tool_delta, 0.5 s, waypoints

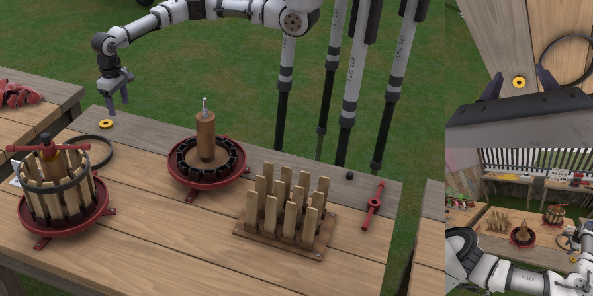R -351 900 1368, 6 100 -3, -39 0 -92, 70. Base. Camera 1016, 0 62 78, 100 1 0

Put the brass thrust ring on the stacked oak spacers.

R413481544500493500500 B500500500
